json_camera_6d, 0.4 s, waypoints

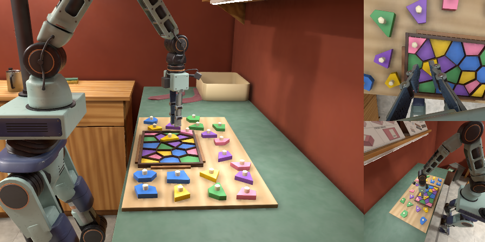R -23 -5 1200, -1 95 32, 42 30 -86, 26. Base. Camera 477, 2 -95 -32
{"arm": {"position": [-0.023, -0.005, 1.200], "rotation": [0.907, -0.125, 0.403, 0.422, 0.299, -0.856], "gripper": 0.026}, "base": [0.000, 0.000, 0.000]}

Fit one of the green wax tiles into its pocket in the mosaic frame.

{"arm": {"position": [0.063, -0.034, 1.315], "rotation": [0.772, -0.193, 0.605, 0.635, 0.262, -0.727], "gripper": 0.034}, "base": [0.000, 0.000, 0.000]}
